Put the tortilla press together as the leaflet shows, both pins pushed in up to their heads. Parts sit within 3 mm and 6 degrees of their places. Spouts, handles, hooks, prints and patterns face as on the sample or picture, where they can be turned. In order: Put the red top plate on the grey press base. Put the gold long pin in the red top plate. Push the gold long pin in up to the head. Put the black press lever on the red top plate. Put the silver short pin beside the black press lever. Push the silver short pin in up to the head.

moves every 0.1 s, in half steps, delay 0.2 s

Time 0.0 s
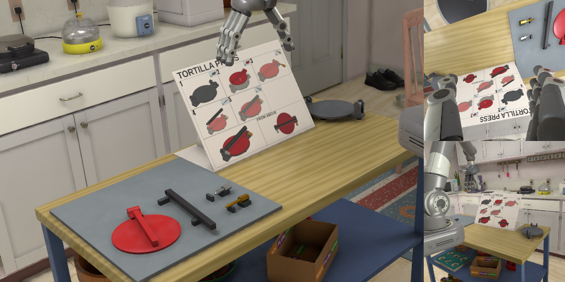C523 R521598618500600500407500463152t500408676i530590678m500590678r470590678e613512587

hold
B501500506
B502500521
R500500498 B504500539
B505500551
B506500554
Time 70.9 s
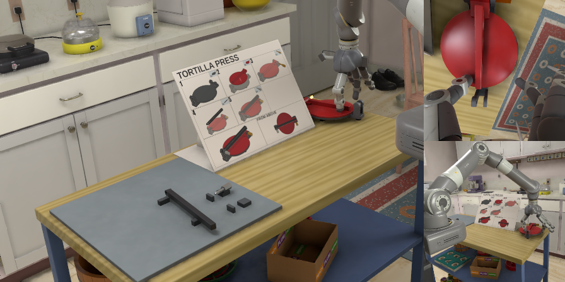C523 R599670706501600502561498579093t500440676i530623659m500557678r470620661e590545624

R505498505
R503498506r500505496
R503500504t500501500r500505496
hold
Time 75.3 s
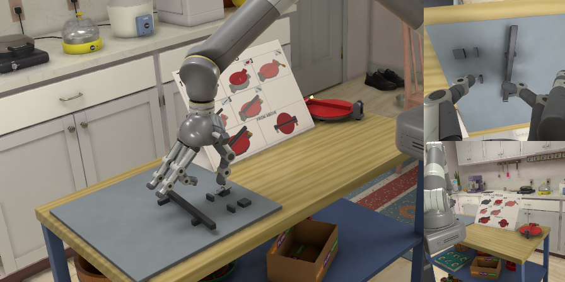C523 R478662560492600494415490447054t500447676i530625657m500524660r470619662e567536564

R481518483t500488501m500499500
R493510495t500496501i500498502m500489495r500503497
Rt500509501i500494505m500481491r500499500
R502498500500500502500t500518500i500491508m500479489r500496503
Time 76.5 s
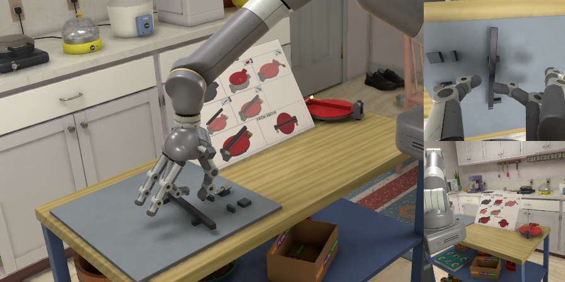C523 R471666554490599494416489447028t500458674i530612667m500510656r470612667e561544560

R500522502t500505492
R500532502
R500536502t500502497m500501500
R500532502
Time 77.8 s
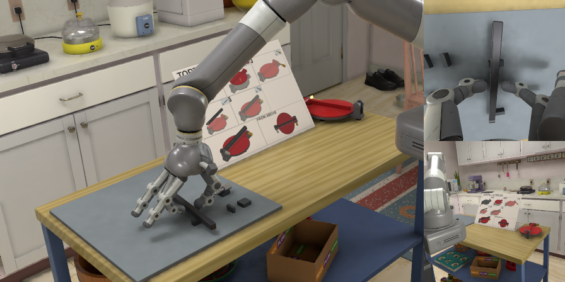C523 R471676554491599494416489447024t500475658i530624657m500522660r470625657e558549561

Rm500495500
Rt500503500m500495500
Rt500504500m500495500
Rt500504500m500500499
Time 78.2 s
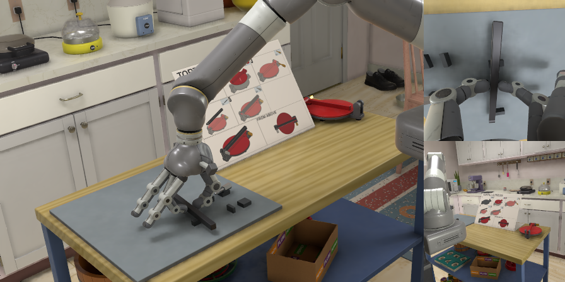C523 R471676554490599494416489447014t500479658i530624657m500517661r470625657e558549561

Rt500501499i500499500m500497498r500499501
Rt500503497i500494505m500492495r500494505
Rt500505496i500493506m500487493r500493506
Rt500506496i500492506m500487493r500492506
R500492502t500507496i500492506r500492506
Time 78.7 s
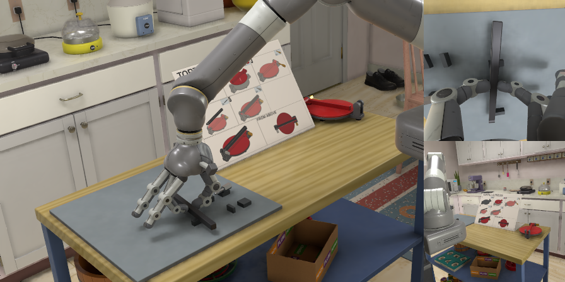C523 R471676554491599494416489447010t500481658i530621660m500514660r470621660e558549561

R502478502i500492506m500488494r500492506
R512466512500502500500i500492505r500492505
R533460529500506500500i500492505r500492505
R552460546500516500500i500492505r500492505
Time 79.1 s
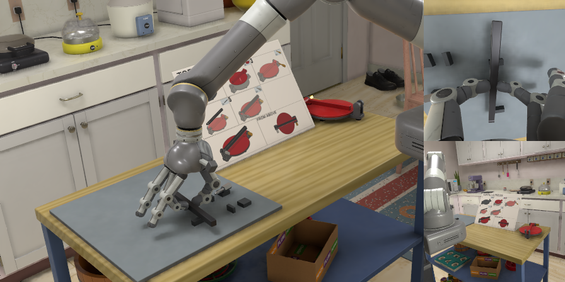C523 R472673555490599494416489447009t500481657i530612667m500513660r470612667e558547561

R567462560500532500500i500492505r500492505
R576468566500546498500i500492504r500492505
R578474568500550498500i500493503r500493503e550450498
R579478570500550498500
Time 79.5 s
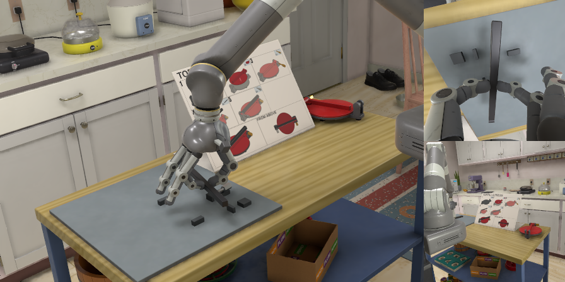C523 R484666566489599496408488463009t500481657i530602673m500513660r470602673e567536564

R579480570502550498500i500497502r500497501
R579480572502552498500i500498501r500498501
R577482570500550498500
R575482572500550498500
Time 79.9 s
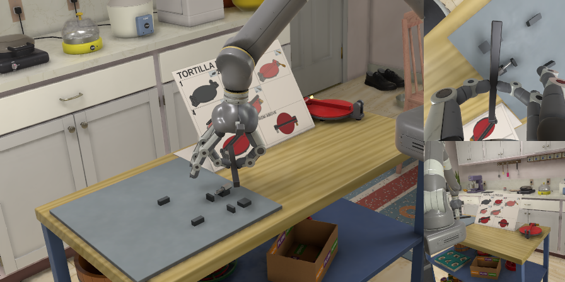C523 R501661581489599500401489501009t500481657i530596676m500513660r470596675e578526564

R576484576500550498500
R573486575500550498500
R573486575502550498500
R572486577502550498500
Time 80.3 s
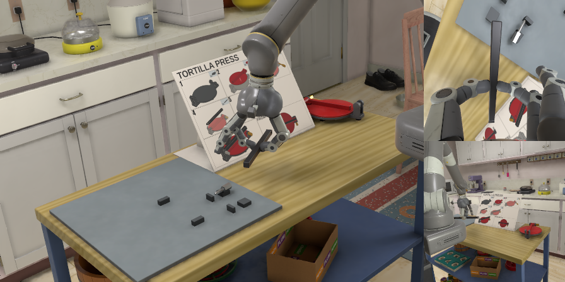C523 R518658598490599504409489539009t500481657i530595676m500513660r470595676e588519567

R572488577500550498500
R572490579500550498500e513492508
R572488579500550498500
R570488577500550498500
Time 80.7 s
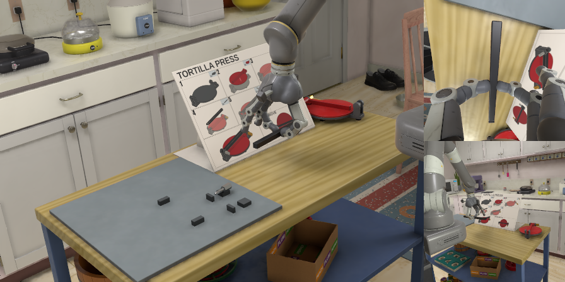C523 R534655615493599507431490571009t500481657i530595676m500513660r470595676e594515569

R572490579500550498500
R570490579500550498500
R570490579500550498500
R570488579502550500500
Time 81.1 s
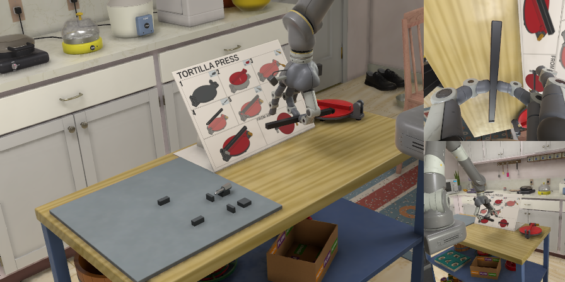C523 R550653632496600508463491592009t500481657i530595676m500513660r470595676e597514572

R570488579502550500500
R570490577500550498500
R570490579500550498500e482516527
R567490582500550500500
